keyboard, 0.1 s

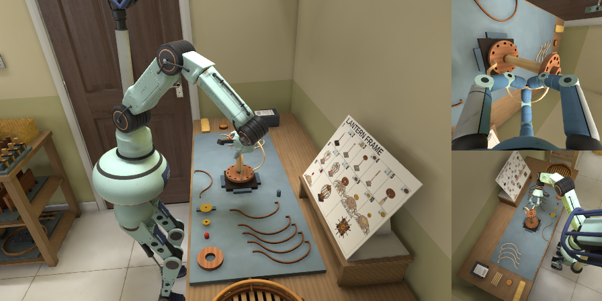R 29 602 1015, -15 66 73, 43 -62 65, 6, tips 0 -10 131, 9 5 131, -12 6 132. Base. Camera 851, -2 52 86, 100 5 0

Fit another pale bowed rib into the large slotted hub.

> f2 x6
